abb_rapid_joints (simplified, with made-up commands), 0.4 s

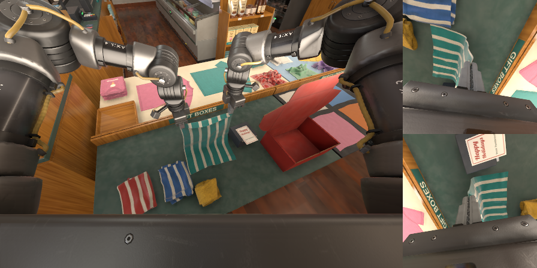R joints 109 10 -124 85 -63 17 54, 594 -142 1037, 7 -5 -100, -94 -34 -5, 2. L joints 106 12 -114 103 -65 7 110, 512 89 1029, 7 -4 -100, 94 33 6, 3. Torso joints 817. Base. Head 0 54. Camera 123 0 1503, 58 0 -81, 0 -100 0
T_ROB_R: MoveAbsJ [109.1,9.9,-123.7,84.9,-63.3,16.6,54.4], v10, fine, tool0;
T_ROB_R: g_MoveTo 2.2;
T_ROB_L: MoveAbsJ [106.3,12.5,-113.6,103.5,-64.6,6.7,109.8], v10, fine, tool0;
T_ROB_L: g_MoveTo 2.7;
Set_torso [816.8];
Set_base [0.0,0.0,0.0];
Set_head [0.0,54.4];

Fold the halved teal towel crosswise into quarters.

T_ROB_R: MoveAbsJ [99.9,-0.3,-128.7,59.0,-62.8,24.2,42.4], v300, fine, tool0;
T_ROB_R: g_MoveTo 3.9;
T_ROB_L: MoveAbsJ [100.2,12.1,-118.9,88.3,-59.3,9.5,96.4], v200, fine, tool0;
T_ROB_L: g_MoveTo 4.3;
Set_base [0.3,0.0,0.0];
Set_head [-0.1,54.4];
